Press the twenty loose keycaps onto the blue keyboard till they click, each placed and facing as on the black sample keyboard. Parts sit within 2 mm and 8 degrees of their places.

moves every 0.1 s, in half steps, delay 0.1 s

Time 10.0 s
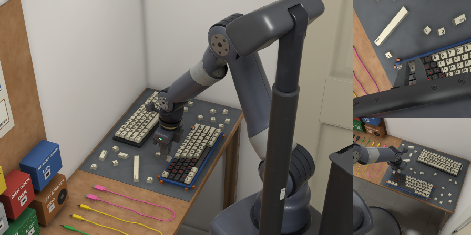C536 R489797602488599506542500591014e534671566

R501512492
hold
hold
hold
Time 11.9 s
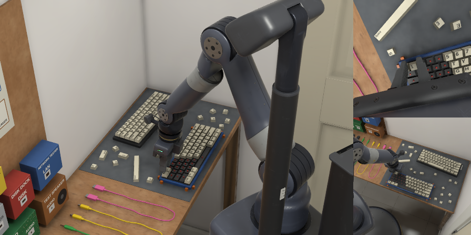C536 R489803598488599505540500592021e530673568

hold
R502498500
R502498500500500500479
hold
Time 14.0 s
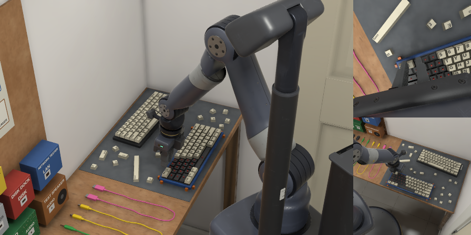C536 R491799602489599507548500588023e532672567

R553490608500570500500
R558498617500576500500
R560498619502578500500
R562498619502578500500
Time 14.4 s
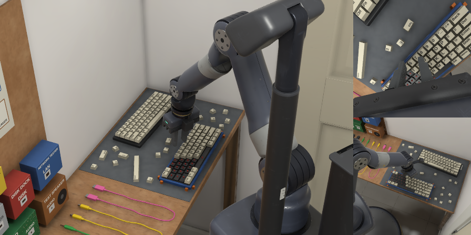C536 R501797625493599511585500553028e538673575

R562498617502578500500
R560500615502578500500
R560500615502580500500
R561504613500578500500
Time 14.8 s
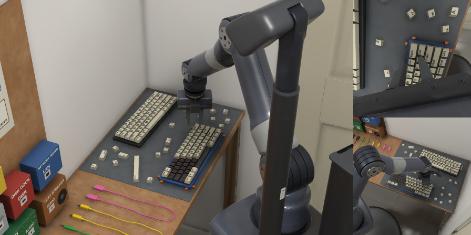C536 R514797651501599513600499496028e541680587

R561508613502578500500
R559520607502574500500
R551530598502570500500
R540534575502554500500
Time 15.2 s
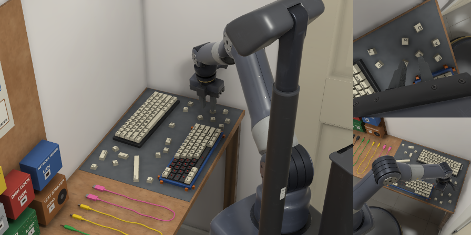C536 R526800675508599511582499443028e545692602

R529528551502536500500
R515518522502518500500
R505512507
hold
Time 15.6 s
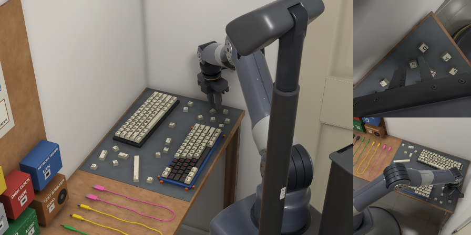C536 R532805684511599509566499425028e547703611

R498500498
hold
R500498498
R500500498
R502508498
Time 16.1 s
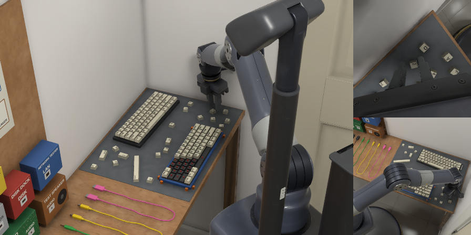C536 R531806684511599509566500425028e547704611

R502516500500500500484
R502512500
hold
hold
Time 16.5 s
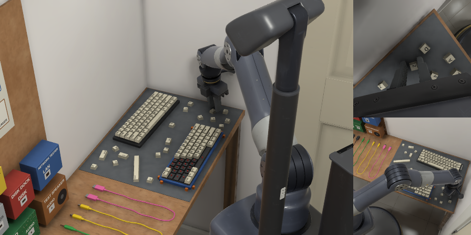C536 R531808684511599509566499425019e546705612

R500500498500500502496
hold
hold
R502482498
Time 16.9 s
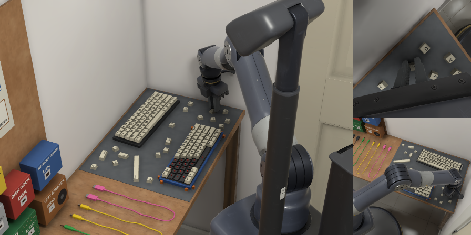C536 R531808684510599509566500425014e546705612

R499464496500496500500
R492454485500480500500
R484454468500458498500
R471460449500432498500
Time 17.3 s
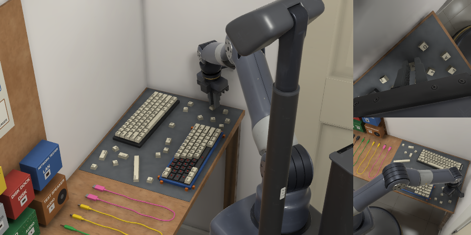C536 R530803683510599510571500429014e547701609

R463468434500414500500
R458476427498406500500
R457484423498402500500
R457492421500400500500
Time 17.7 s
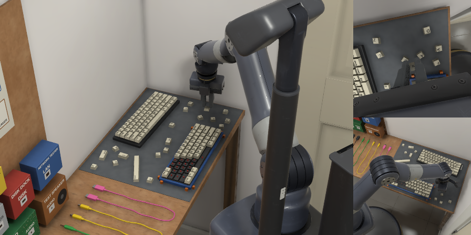C536 R523796670503599514598499481014e546688599

R459496421500402500500
R457498419500402500500
R459500419498402500500
R461500418498402500500
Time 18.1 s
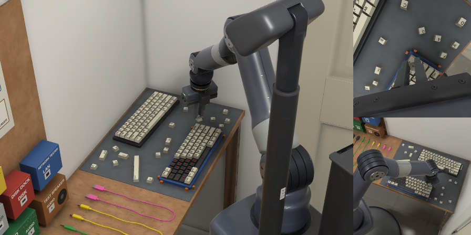C536 R514795653493599512586499552014e544681590

R461500418500404500500
R463498416500402500500
R465498416500402500500
R466500414498402500500
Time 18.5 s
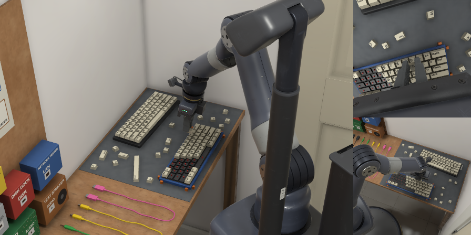C536 R505795635487599504530500595014e542676583

R466500414498402500500
R469500417500402500500
R469500417500402500500
R471502421500406500500
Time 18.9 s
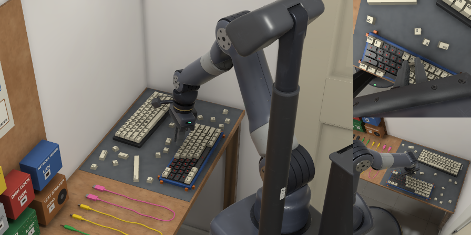C536 R498795617488599494458500591014e539674577

R476508428500414500500
R482516442498432500500
R489522461498454500500
R496520482500476500500
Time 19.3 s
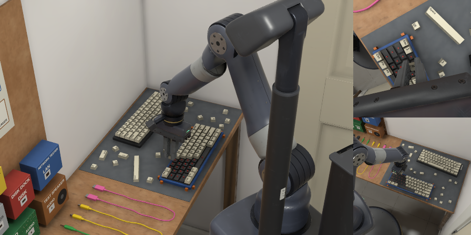C536 R493797602494599488413501549014e533674572

R499512496
R502506500
hold
hold
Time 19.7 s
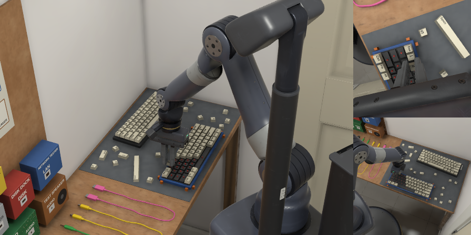C536 R492801599495599487408501539014e531675572

R502498500
hold
R502506498
R502514498500502500500
R502512498
R502506500
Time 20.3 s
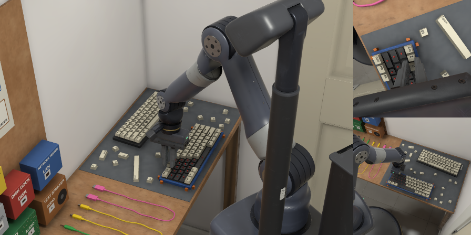C536 R492802599495599487408501540014e530676573

hold
R502502500500500500510
R500500500500500500507
hold
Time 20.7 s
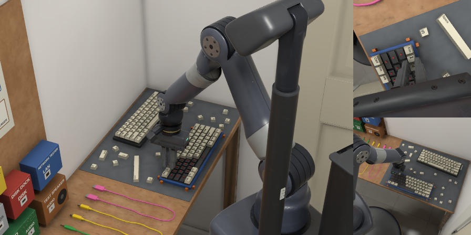C536 R492803599496599487408501540019e530677574

hold
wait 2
R504494499
R504488499
R502490500
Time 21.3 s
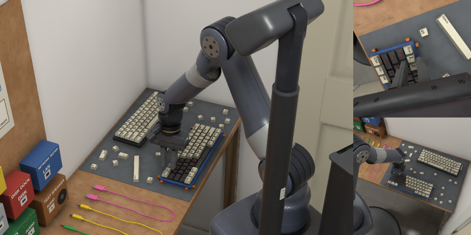C536 R492803599496599487408501540021e530676573

R500494500
hold
R502498500
R502498500500500500479
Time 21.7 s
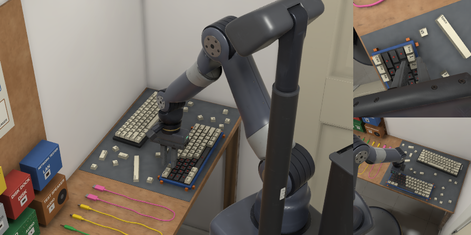C536 R492802599495599487408501540021e531676573

hold
hold
R502500500
hold
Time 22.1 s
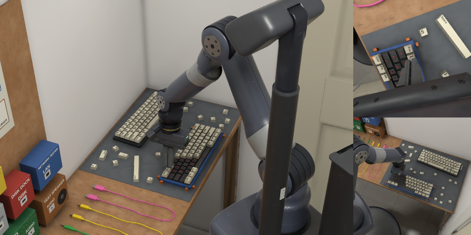C536 R492801599496599487408501540000e531676573

R502506500
R502514500
R502522500
R502524500
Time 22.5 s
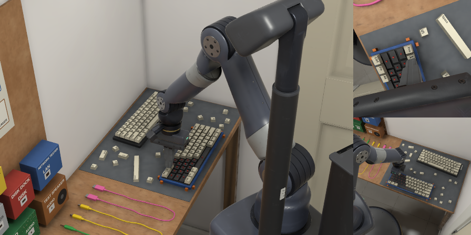C536 R492803599496599487408501540000e530677574

R502524500
R502524500500500500500
hold
hold
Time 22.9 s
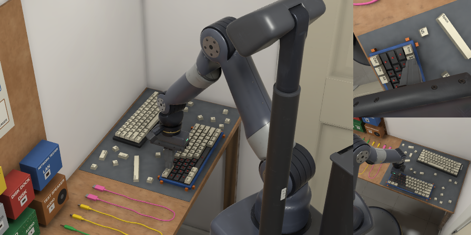C536 R492804599495599488408500540000e529677574

R502502500498500500528
R499486506498494500500
R481484541500470500500
R464490577500446500500
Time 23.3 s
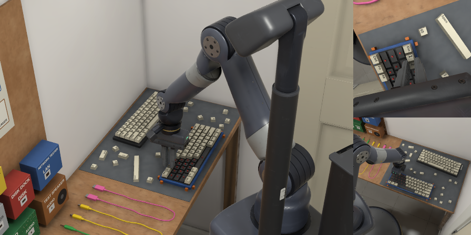C536 R491802601496599487407501536017e530677574

R460512590498438500500
R464524581498444500500
R480522547500466500500
R494514517
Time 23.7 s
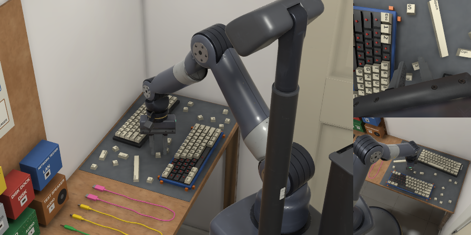C536 R483805618502599485400501495028e524686583

hold
hold
hold
R502510500
R502518500502500502484
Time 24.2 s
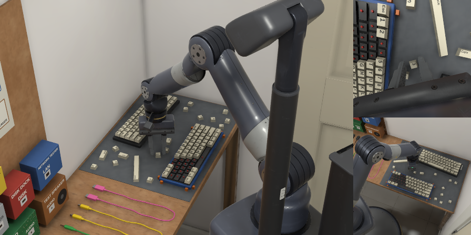C536 R483806619502599486400501493028e523689585

R502514498
R502502498
hold
R502498500500500500496
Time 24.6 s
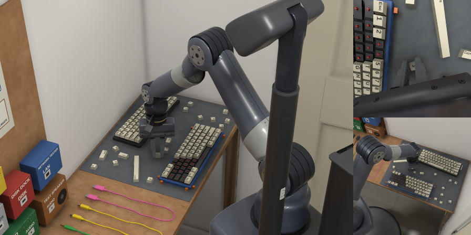C536 R483809619501599487400500493014e522690586

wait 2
R502482498
R505464493500504500500
R526454466500528500500
R546458437498554500500
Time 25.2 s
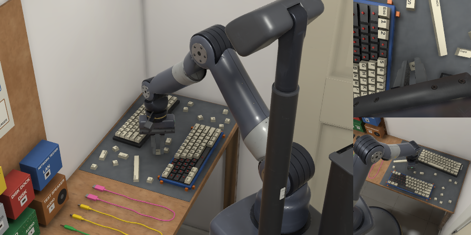C536 R483804618501599487400501497014e523687584

R553472428498562500500
R546488435498556500500
R527500462500534500500
R510506487
